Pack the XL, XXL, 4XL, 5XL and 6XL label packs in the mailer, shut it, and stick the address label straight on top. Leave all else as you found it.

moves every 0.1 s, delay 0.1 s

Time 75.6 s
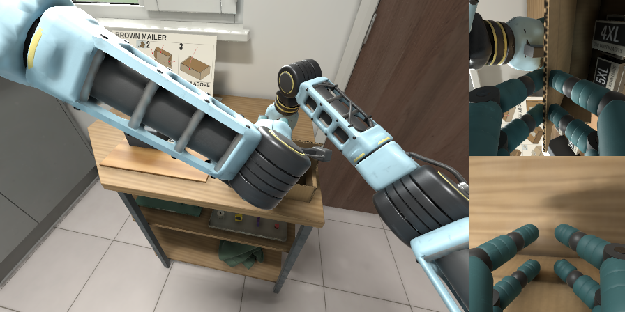C543 R528598372490595530596517478013t519485631i519515631m481514631r481486631e566563288 L519568335519546587490589455000t519507628i519495630m481495630r481507630e443503289 E511543

Rm500501500 L499514496528500493500
L500516496526500494500
Rm500502500 L500518496522500495500
L500520496516501497500
L500521497
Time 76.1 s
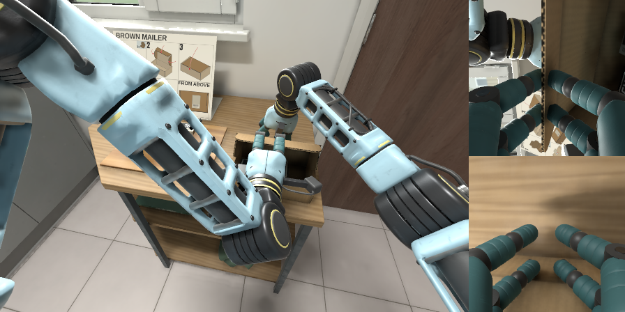C543 R528599373490595531596517478014t519485631i519515631m481514631r481486631e567564289 L518572333521510597499599490000t519507628i519495630m481494630r481506630e460507290 E511543

L501522499503500500500
Rm500502501 L501522500498499501500
L501522501495499501500
L501522502494500502500
L501522503493500502500t500476486i500535471m500539465r500458463
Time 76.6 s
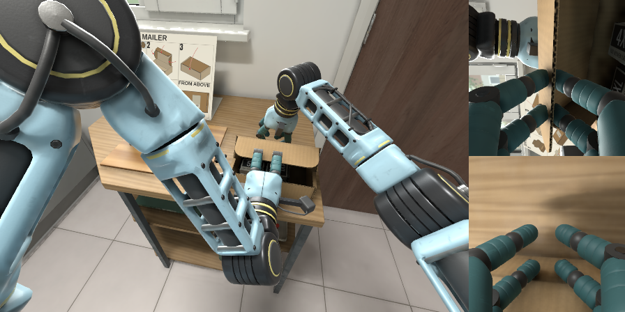C543 R528599373490595531596517478014t519485631i519515631m481515631r481486631e567564289 L518580332522504598500600496000t519508629i519496629m481496629r481508631e469513293 E511543

L502521504491500503500t500478487i500530477m500534472r500461469
R499497498 L502519506487500504500t500490495i500514493m500516491r500481490
R499493497499501499500 L503518510482500505500t500500499i500499500m500499500r500500499
R498490495499501497500r500499500 L503516512478501506500t500502499i500498501m500497501r500502499
R496489493499500495500 L502513511476500506500t500501499i500496502m500495502r500501499
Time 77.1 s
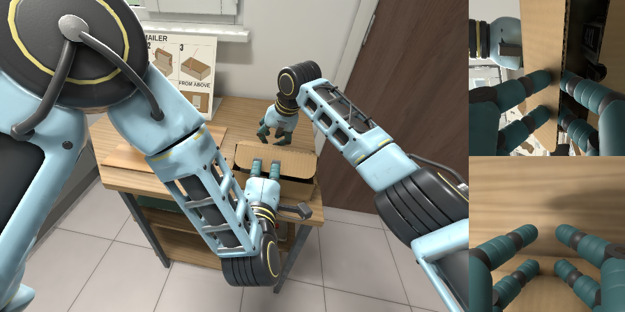C543 R529598373490595531596517478014t519485631i519515631m481514631r481484632e566563290 L519587332522515596497599485001t519513631i519495627m481496627r481513633e468515295 E511543

R493484486498500494500r500502498 L500510508476500506500t500502498i500489503m500488503r500503497
R492479478498499493500r500503498 L500506504477500505500t500500498i500488503m500487504r500500496
R492476472498500492500e506490500 L500502500479500504500i500488503m500488503
R492474468498500492500 L500500498482501504500t500500501i500489502m500491502r500500499
R492476469497500493500m500499500 L500500498486501503500i500492502
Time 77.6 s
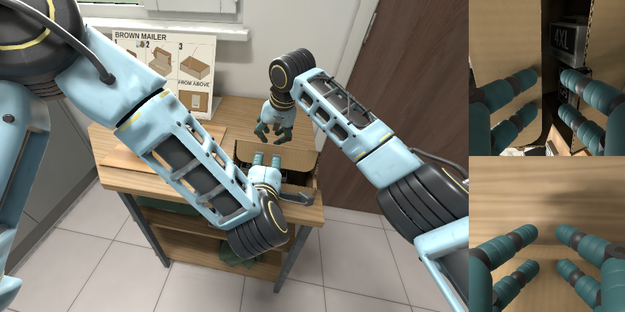C543 R527591367499596530597508477014t519485631i519515631m481517632r481485631e567561288 L519591333520545587490589456021t519519630i519482630m481482631r481519631e456511295 E511543

R493480472497500495500 L500500500491500502500m500496501r500500501
R495487480498500497500
R497493488 Lm500499501
Rr500500501 L500499500499500500500i500497501
Li500498501m500501500
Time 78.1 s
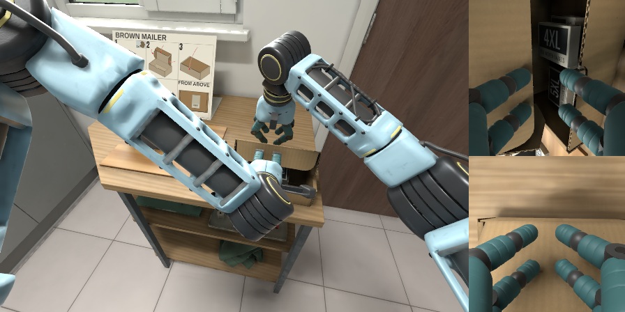C543 R524583357506596528597501477014t519485631i519515631m481515631r481485631e569558288 L519591332518557580487582445024t519519631i519478631m481478632r481519631e451510295 E511543

Rr500499501
Rm500500499 Li500498501m500501500
Li500498501
Li500498501m500501500
R499502496 L500502498i500499501m500502500
R498504491500502500500 L498505494500502500500
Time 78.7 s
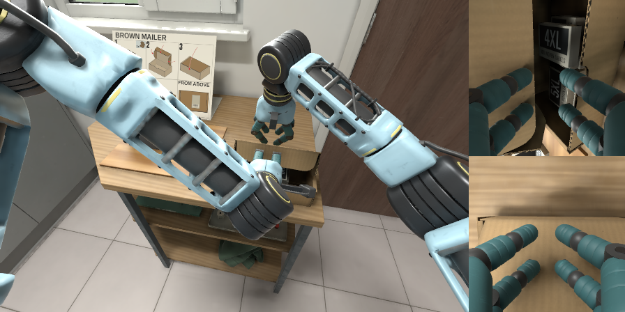C543 R524583357506596527597500477014t519485631i519515631m481515631r481486631e569558288 L518591332519557580487582445022t519519631i519480631m481480632r481519631e451510295 E511543

R498506487500503500500m500500501 L497509491500503500500
R498508488 L497511491
R498510490 L498512493m500499500
R498511493r500499500 L498513495
R498511494 L498511496i500496500m500498500r500506502
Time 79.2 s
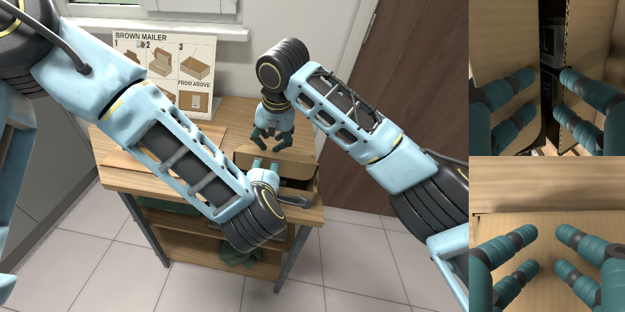C543 R524586353507596528597500475014t519485631i519515631m481515631r481485631e571561288 L518595329521557580486582445020t519519631i519482631m481483631r481512629e452511296 E511543

R498511495r500499500 L498508496m500497500r500511503
R498511496 L498504496m500496500r500516505
R498511496r500499500 L498502495i500494501r500519506
R499512497 L498496492t500501500m500495501r500506502
R499513497m500501501 L498491489i500493502m500494502r500499500
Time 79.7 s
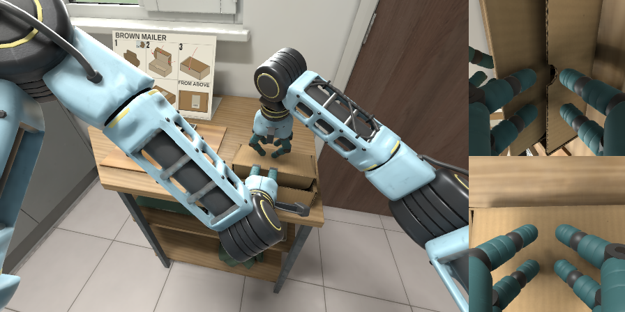C543 R523589351507596527597500475014t519485631i519515631m481514631r481485631e571563288 L517598327521557579485582445019t519519631i519483630m481484630r481522632e453512297 E511543

R499514497 L497487488
R499514498m500502501 L497484491i500493502m500494502r500497499
R499513499 L498482493i500499500m500498500
R499511499500500500500r500501500 L499482496i500503500m500502500
R500508500 L500486498i500504499
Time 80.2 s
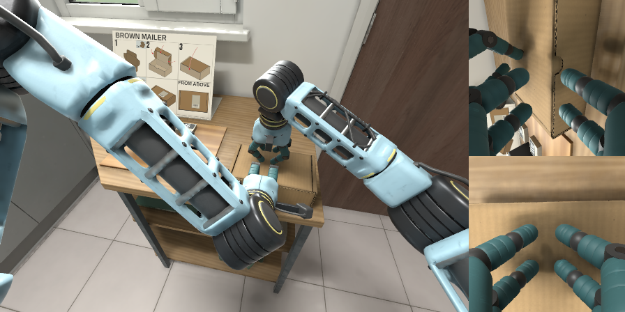C543 R523594351507596527597500475014t519485631i519515631m481515631r481485631e572567287 L516591323521557579486582445025t519519631i519478632m481479631r481519631e450508294 E511543

R500505500
L500496500
hold
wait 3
Rm500502501
L501501500
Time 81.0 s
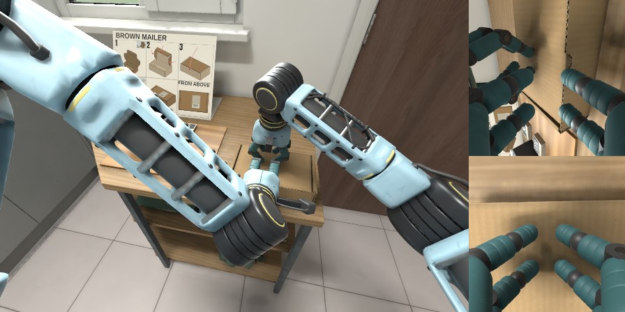C543 R523594351507596527597500475014t519485631i519515631m481515631r481485631e572567287 L516589323521557580486582445023t519519631i519481631m481481631r481519631e449507294 E511543

hold
hold
hold
R504495500 L491494505501497500500
R510484500 L482488512502493500500
R521473493 L470482521504487501500e483491492
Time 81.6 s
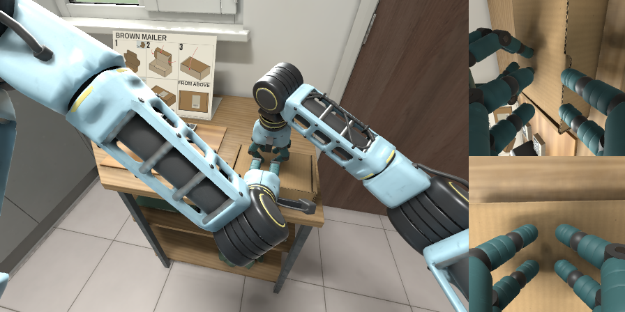C543 R523594351507596526597500475014t519485631i519515631m481515631r481485631e572567287 L516589324520557580486582445023t519519631i519481631m481481631r481519631e449507294 E511543

R531468482m500500499e529489494 L462479527506482501500e485491492
R541474471m500499499e545488487 L459482533508477501500e493494495
R546481464e557483479 L460486538510473500500
R548489460e560478473 L464493541511471501500
R548491458e560476466 L467497541511470501500
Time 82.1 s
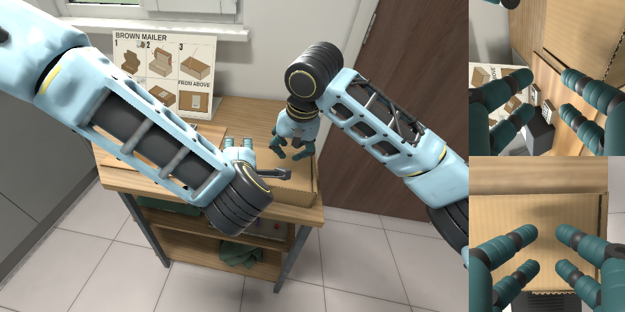C543 R538583341507596528597500475014t519485631i519515631m481516631r481485631e592561281 L499581338495549587502587451023t519520631i519481631m481481631r481519631e444505292 E511543

R548491458e552481464 L468499540511469501500
R546491459e547482460 L468499540511469501500e518510510
R539492465e537488464 L468499541512470501500e523521515
R530494472e527492471 L468500541512470501500
R517496483 L467501538512470500500
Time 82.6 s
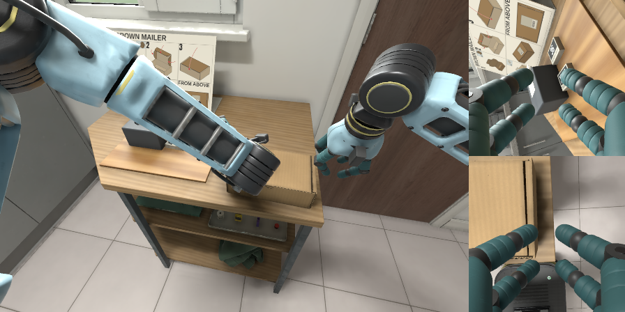C543 R557580325507596528597500475014t519485631i519515631m481515631r481485631e611554265 L484580356456535583518594470023t519520631i519481631m481481632r481519631e453512297 E511543

L466503535511470500500
L464505529511470500500
L462507524511470501500
L461509518511471501500
L460511513511471501500e502540518
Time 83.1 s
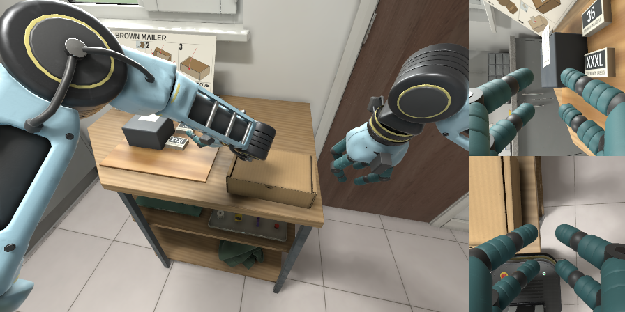C543 R560580322507596527597500475014t519485631i519515631m481515631r481485631e613554263 L468582369423523559526597495023t519520631i519481631m481481632r481519631e459525304 E511543

L459512510511471501500e498542517
L458513508511471501500
L463512506509476501500
L472509504507481500500
L483505502505489500500
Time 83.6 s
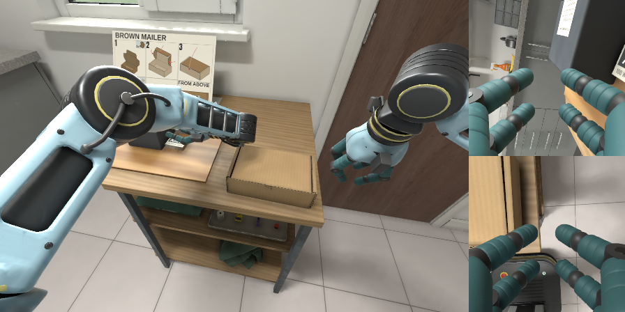C543 R560580322507596527597500475014t519485631i519515631m481515631r481485631e613554263 L453586373406516529522596518023t519520631i519481631m481481632r481519631e458538309 E511543

L492501500
hold
hold
hold
hold
B506500500
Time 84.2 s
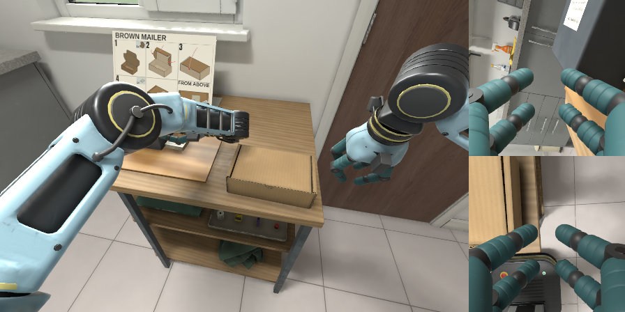C543 R560580322507596527597500475014t519485631i519515631m481515631r481485631e613554263 L448588373403515520520595524023t519520631i519481631m481481632r481519631e459542310 E511543

B517500500
B530500500
B541500500
B548500501
B550500501
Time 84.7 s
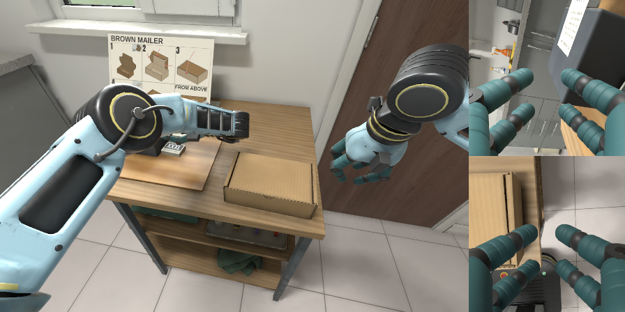C543 R560580322507596527597500475014t519485631i519515631m481515631r481485631e613554266 L448588374403515520520595524023t519520631i519481631m481481632r481519631e459543313 E511543

B548500500
B543500500
B535500500
B524500500
B511500500
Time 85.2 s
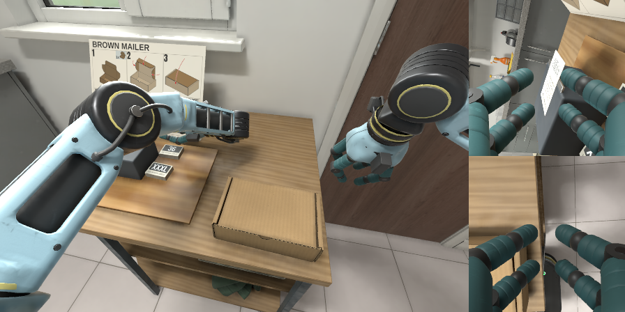C543 R560580321507596527597500475014t519485631i519515631m481515631r481485631e612554262 L448588373403515520520595524023t519520631i519481631m481481631r481519631e458542309 E511543

hold
hold
R500499499
hold
hold
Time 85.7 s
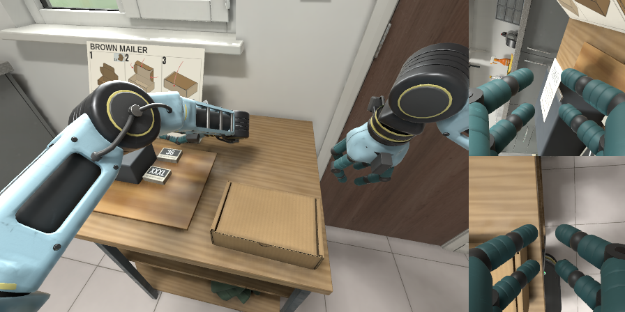C543 R560580322507596527597500475014t519485631i519515631m481515631r481485631e613554263 L448587373403515520520595524023t519520631i519481631m481481632r481519631e459542310 E511543

hold
R499499498 L499499498
hold
hold
L491505505500497500500
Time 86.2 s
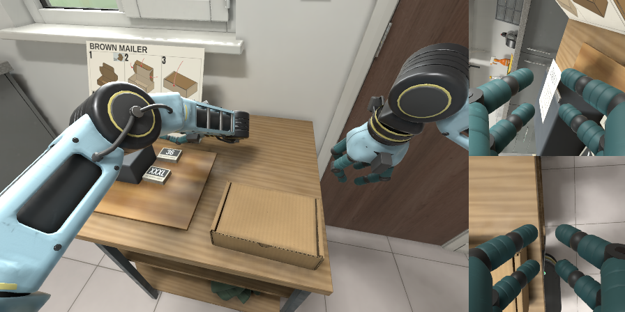C543 R560580322507596527597500475014t519485631i519515631m481515631r481485631e613554263 L448588373403515520520595524023t519520631i519481631m481481631r481519631e459542310 E511543

L481510510500494500500
L470514514500491500500e496537506
Re500501501 L465515515500491499500e492540505
Re499501502 L464511512500493500500e487531504
Re499501502 L466506508e483517503
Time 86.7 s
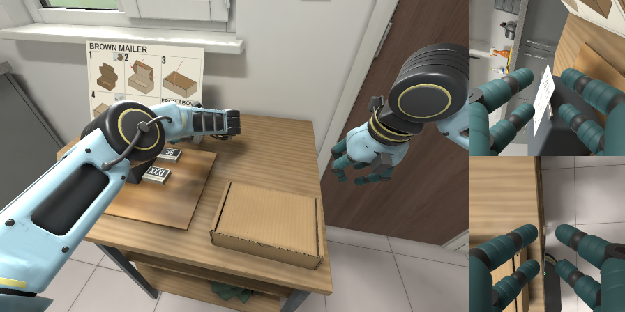C543 R560580322507596527597500475014t519485631i519515631m481515631r481485631e613554263 L441592377402516512518595525023t519520631i519481631m481481631r481519631e457552311 E511543

Re499501502 L470502505e480507503
Re499501502 L474499504e480502503
L482499502
hold
hold
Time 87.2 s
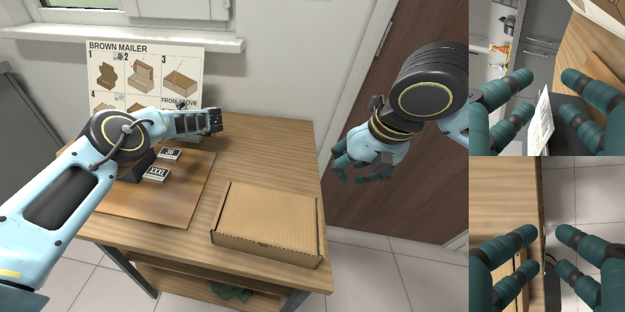C543 R560579322507596527597500475014t519485631i519515631m481515631r481485631e613554263 L428593381402515509517595526023t519520631i519481631m481481632r481519631e449555313 E511543

Lt500494500i500505500m500506500r500495500
hold
Lt500494500i500505500m500506500r500495500
Lt500494500i500505500m500506500r500495500
Lt500494500i500505500m500506500r500495500
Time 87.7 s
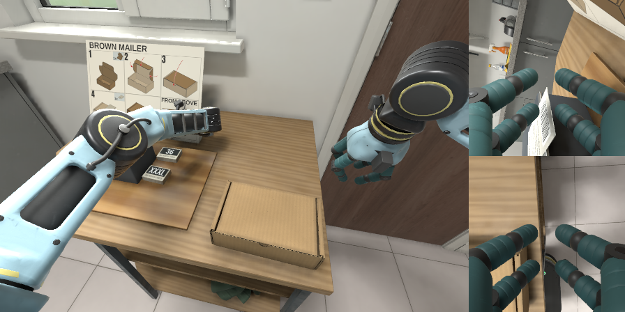C543 R560579322507596527597500475014t519485631i519515631m481515631r481485631e613554263 L428593381402515509517595526011t519513631i519486631m481487632r481514631e449555313 E511543

Lt500494500i500505500m500506500r500495500
Lt500494500i500505500m500506500r500495500
Li500505500r500495500
Li500505500r500495500
Lt500497498i500504498m500506497r500496498
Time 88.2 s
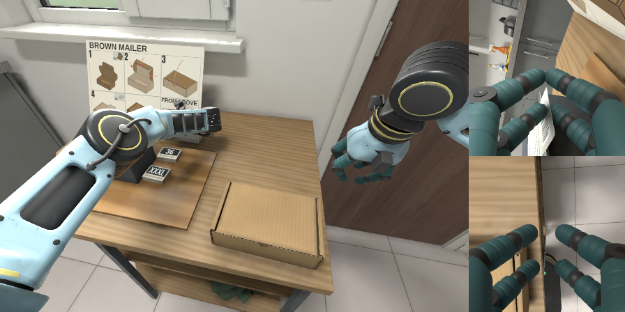C543 R560579322507596527597500475014t519485631i519515631m481515631r481485631e613554263 L428593381402515509517595526000t519505632i519491631m481493632r481509631e449555313 E511543

Li500505497r500496497
Lt500496498i500504497r500496497
hold
hold
hold
hold
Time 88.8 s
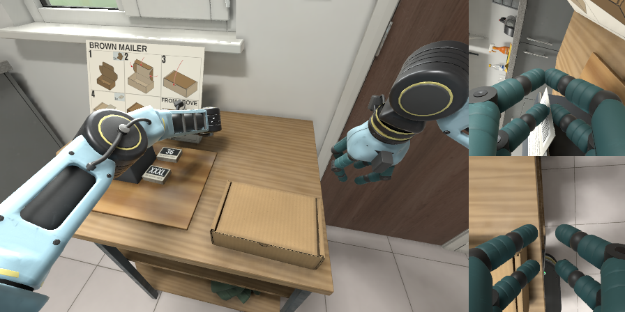C543 R560579322507596527597500475014t519485631i519515631m481515631r481485631e613554263 L428593381402515509517595526000t519504631i519492631m481494631r481508631e449555313 E511543

L500499498
Lt500498498
Li500504498
Lt500498499
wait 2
L500491499
L500481499
L501470497
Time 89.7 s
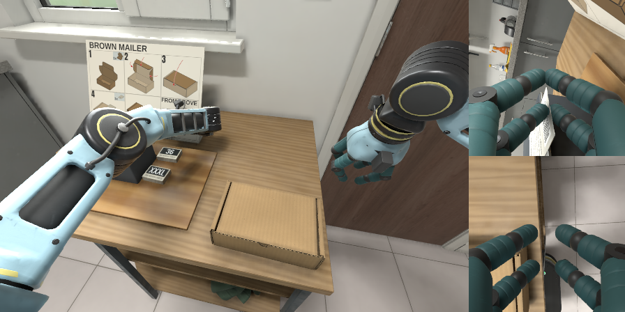C543 R560579322507596527597500475014t519485631i519515631m481515631r481485631e613554263 L428591381402515509517595526000t519505631i519492630m481494631r481508631e449555313 E511543

L501465495501502499500i500503499
L501465495502508499500t500498499
L501468498503516499500
L503477504504523499500
L506486510504527499500
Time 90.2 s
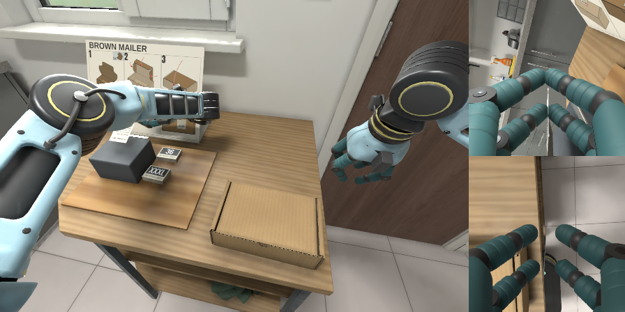C543 R560579322507596527597500475014t519485631i519515631m481515631r481485631e613554263 L429578380403516521521594526000t519505631i519492631m481494631r481508630e442541312 E511543

L511493515504529498500
L515495516504529497500
L520496515503530496500e474488492
L524496512502530495500e470495492
L529496510502530494500e471497492
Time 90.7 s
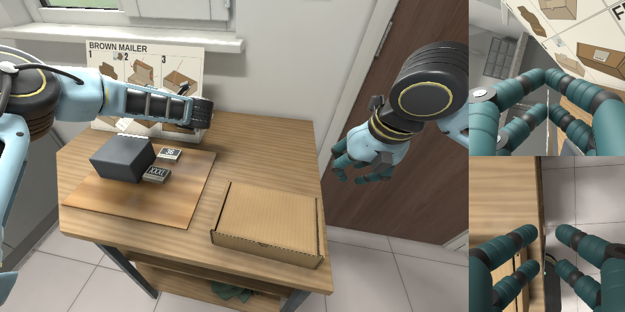C543 R560579322507596527597500475014t519485631i519515631m481515631r481485631e613554263 L435575387422517560534592519000t519505631i519492631m481494631r481508630e430531307 E511543

L533496507501530494500
L537496503500531494500
L540496499499531494500
L543496495498531494500
L545497491497530493500e477501490
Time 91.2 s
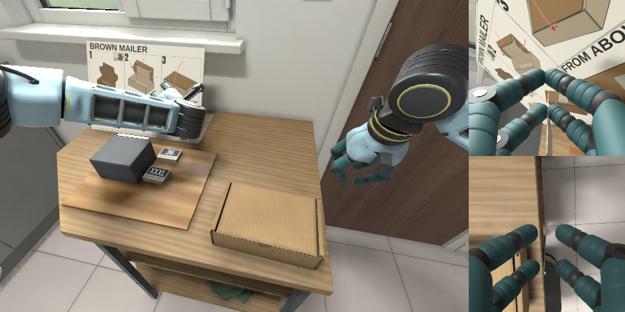C543 R560580322507596527597500475014t519485631i519515631m481515631r481485631e613554263 L451574390457522587547588501000t519505631i519492631m481494631r481508630e419529303 E511543

L546497487496530494500e474507490
L547498483496531494500e475508490
L547498478495531495500e476510490
L547498474495531495500e477511490
L547498469494531495500e478512490
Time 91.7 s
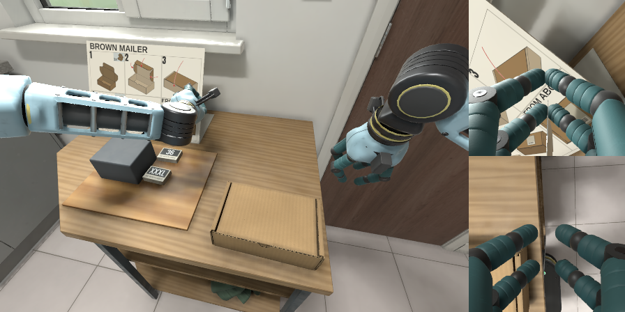C543 R560580322507596527597500475014t519485631i519515631m481515631r481485631e613554263 L475574383505531595548583471000t519505631i519492631m481494631r481508630e407531298 E511543

L546499466494531496500e479515491
L545500461494531496500
L543500457495531497500e484513492
L541501452495532497500e484513491
L539501449496532497500
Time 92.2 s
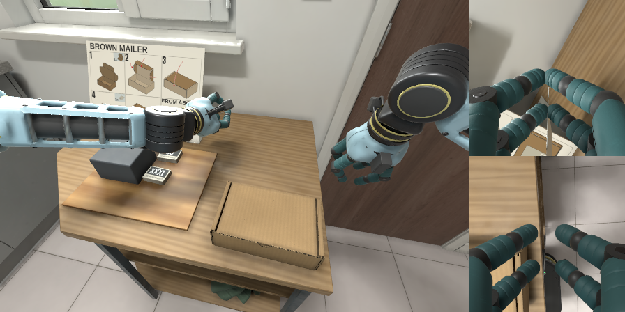C543 R560580322507596527597500475014t519485631i519515631m481515631r481485631e613554263 L495574365547537580533577446000t519505631i519492631m481494631r481508630e400536294 E511543

L537502447496532496500e488513493
L534502445497531496500
L531503443497531495500
L528503442498531494500e492511495
L526504440498531492500e493513497
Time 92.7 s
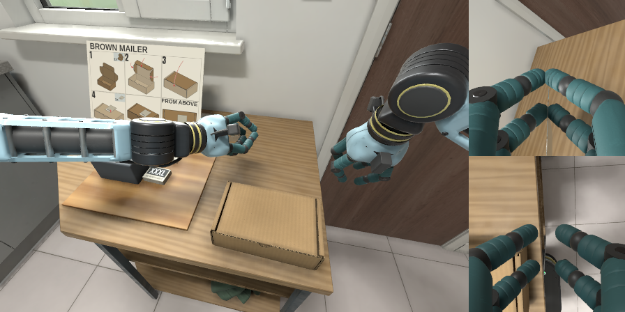C543 R560580322507596527597500475014t519485631i519515631m481515631r481485631e613554263 L509574344576536553511574433000t519505631i519492631m481494631r481508630e396540292 E511543

R498499500 L523504441499531490500
R490500502 L519505440499530489500
R478501505 L515505441498529488500
R463502509 L509506441497529487500
R452502512 L505506444496528486500
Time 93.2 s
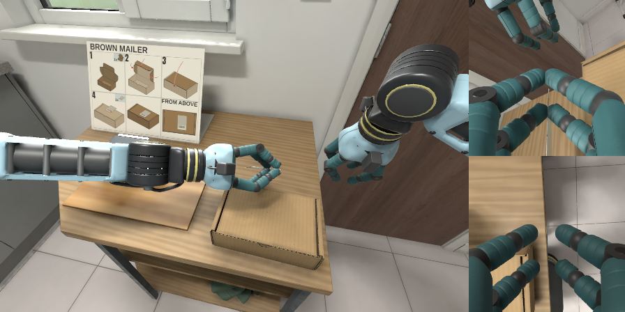C543 R554580324507596527597500475014t519485631i519515631m481515631r481485631e609554268 L518576315597522511491572431000t519505631i519492631m481494631r481508630e393544291 E511543

R445503514500499500500 L502505452496524488500
R445503514 L501504463497518490500
R453502512 L500503477498511494500
R463501509e472494517
R478500505e484495509
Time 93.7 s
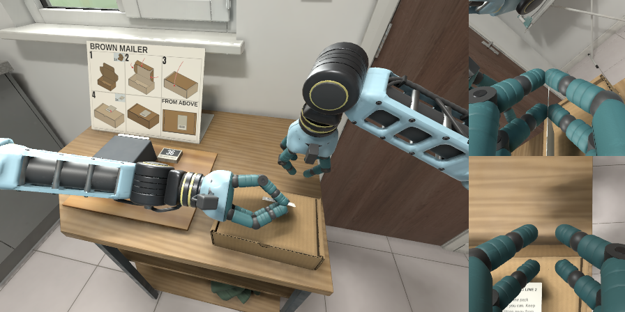C543 R535582329507596526597499475014t519485631i519515631m481515631r481485631e595553279 L519577300599510487484571432000t519505631i519492631m481494631r481508630e394546292 E511543

hold
hold
hold
hold
hold
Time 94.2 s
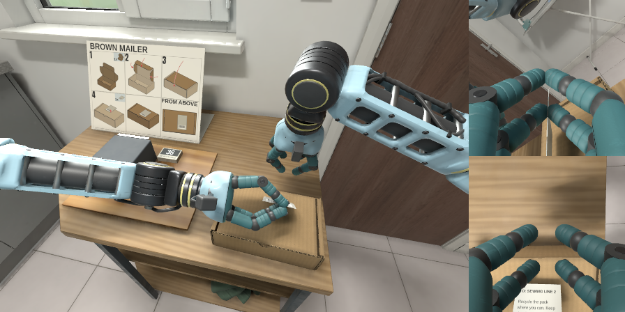C543 R531581330507596527597500475014t519485631i519515631m481515631r481485631e591551281 L519577300599509486483571432000t519505631i519492631m481494631r481508630e394546292 E511543

hold
L501499499
L502500500
hold
R500500499 L501500499
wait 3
Re501493499
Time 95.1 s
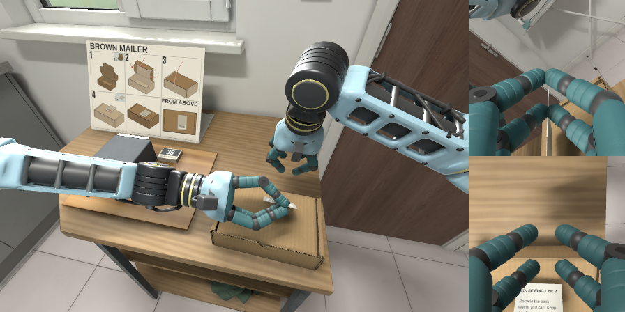C543 R531582330507596527597500475014t519485631i519515631m481515631r481485631e591552281 L519577300599509486483571432000t519505631i519492631m481494631r481508630e395546292 E511543

Re504481496
Re505468493
Re505461490
Re502462490
R501500497500501501500e501472492 L502501502
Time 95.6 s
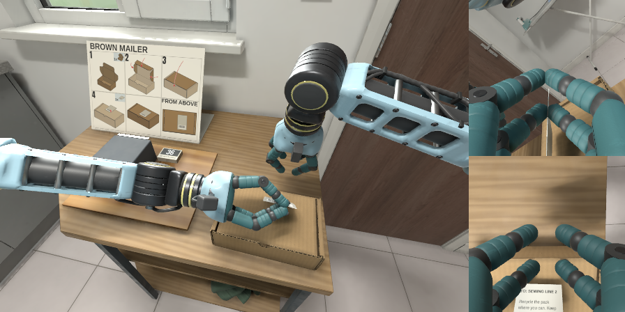C543 R531582330507596527597500476014t519485631i519515631m481515631r481485631e592543279 L519577300599509486483571432000t519505631i519492631m481494631r481508630e395546292 E511543

R501501495499503501500e500483495 L505503506501498500500
R498504492498504501500e495471492 L507504509501497500500
R499506491497506501500e488450484 L507505509501496500500
R500508489496509501500e475428473 L504505505
R504507488496512502500e468430469 L501507499
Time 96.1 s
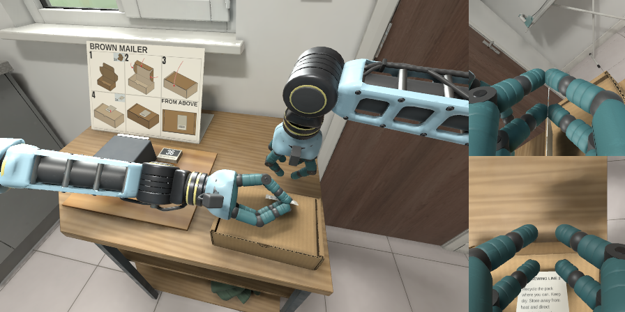C543 R530584328508597524596500471014t519485631i519515631m481515631r481485631e589523273 L521579303599509489485572432000t519505631i519492631m481494631r481508630e396549294 E511543

R504508487497513502500e464442471 L499508494499500500500
R503509487497512502500e466459477 L498509491498500501500
R501510488497509501500e471472484 L498510491497500501500
R500509489498507501500e476481489 L498511491496500502500
R499509490e482488493 L499510493494500502500
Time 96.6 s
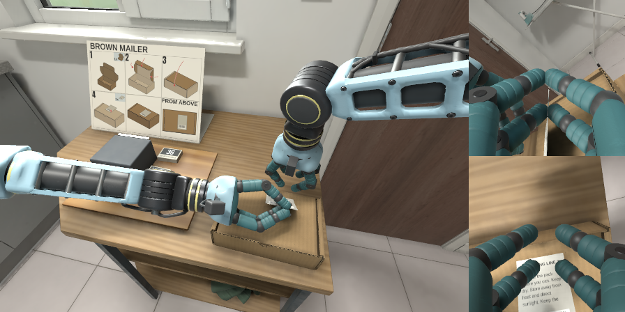C543 R531588323509598518590500456014t519485631i519515631m481515631r481485631e578505264 L521582301599510489486571431000t519505631i519492631m481494631r481508630e396551294 E511543

R498509491e486492495 L500510495493500502500
R498507492e490495497 L500508496493500502500
R498506494e492497498 L500506498493500502500
R499503495 L500503498
hold
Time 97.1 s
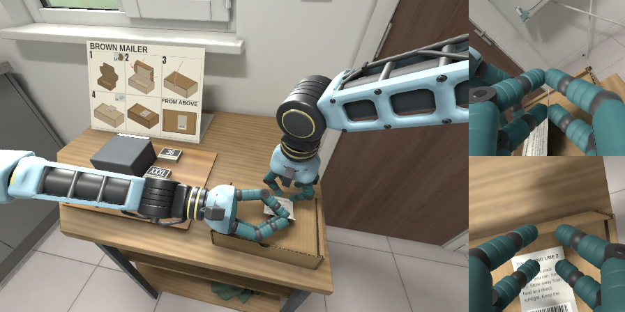C543 R530591320509598517588500453014t519485631i519515631m481515631r481485631e571501261 L520586299599511488484562424000t519505631i519492631m481494631r481508630e396552294 E511543

hold
R501500499 L501500499
hold
hold
hold
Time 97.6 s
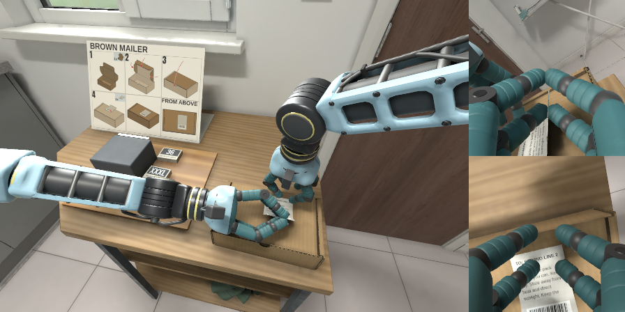C543 R530592320509598517588500453014t519485631i519515631m481515631r481485631e571501261 L520587299599511488483561423000t519505631i519492631m481494631r481508630e396551295 E511543

R500504498500501500500e495499501
R499508497e491499501
R500511497e491499502
R501510498e493501503
R502509500
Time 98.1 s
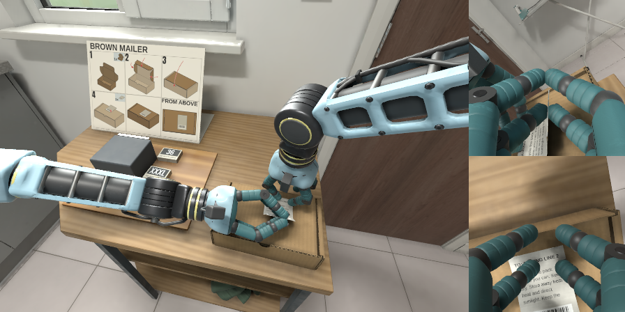C543 R530594319509598517588500453014t519485631i519515631m481515631r481485631e569501261 L520587299599511488483562423000t519505631i519492631m481494631r481508630e396552295 E511543

R502509501
Rr500499501
Rm500499501r500498501
hold
R502508501r500498502
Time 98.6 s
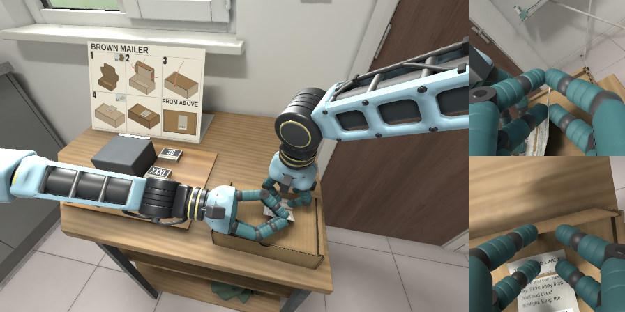C543 R530595320508598516588500453014t519485631i519515631m481516630r481486630e569501263 L520587300599511488483562423000t519505631i519492631m481494631r481508630e397552295 E511543

Rr500498502
Rm500499502
R502509501 Lt500501499i500501499m500502498r500499499
Rr500497503 L501499499t500506500i500497500m500497499r500502500
Lt500510501i500493501m500491500r500507501
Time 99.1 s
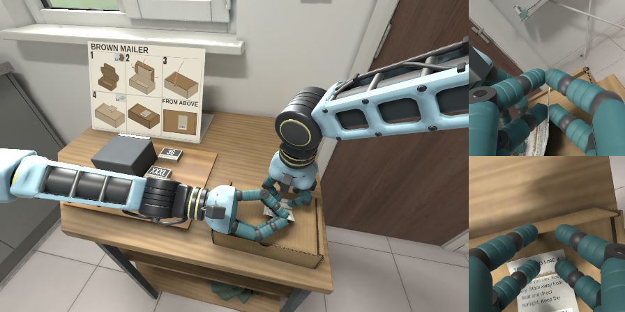C543 R530595320508598516588500453014t519485631i519515631m481515631r481486630e569502263 L520587300599511488483562423000t519505630i519492630m481494631r481508630e397552296 E511543

L500498499t500509501i500493501m500491501r500508501
Lr500508501
Rr500496502 L501498498t500502500m500497500r500507501
L501498497t500499500
Lt500499500r500505501
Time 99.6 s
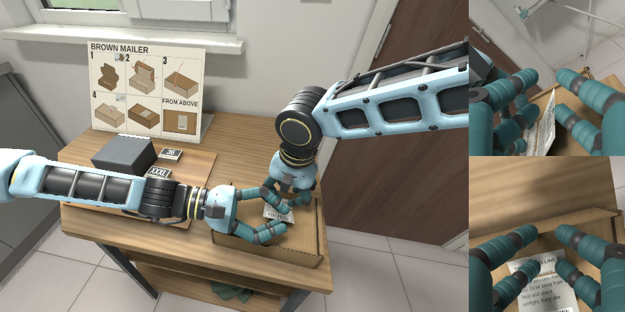C543 R530595320508598516588500453014t519485631i519515631m481515631r481486631e570502263 L520587300599511488483562423015t519516631i519485631m481485631r481514631e397552295 E511543

L501499497r500505501
Rr500495502 L501499497
L501499497
Rm500499501 L500499497
L500499497
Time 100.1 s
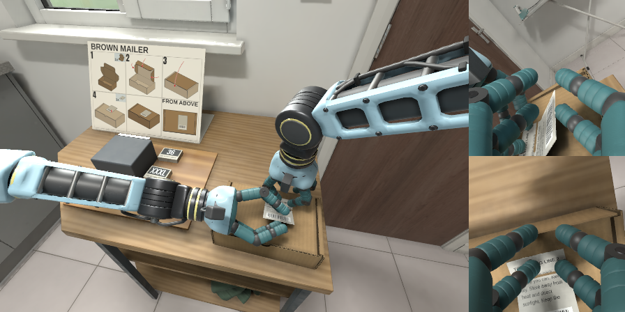C543 R530595320508598516588500453014t519485631i519515631m481515631r481486631e570502263 L520587299599512488483562423014t519515631i519484631m481485631r481515631e396552295 E511543

L500499497
Rr500495503 L500499497
L500500499r500499500
L500500498r500497500
L500500497
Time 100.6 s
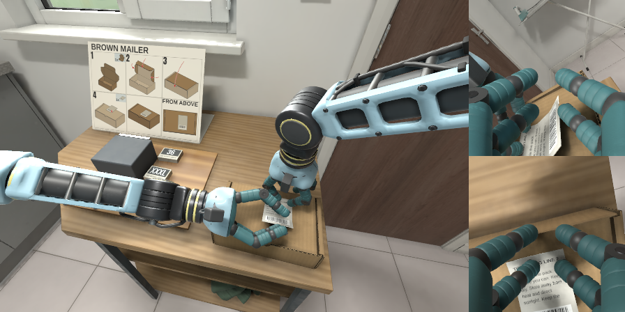C543 R530595320508598516588500453014t519485631i519515631m481515631r481486631e570502263 L520586298599511488483562423014t519515631i519484631m481485631r481518631e396552295 E511543

L500500496
Rr500494503 L500500494
L499499491
Rm500500501 L498499489
L498499491
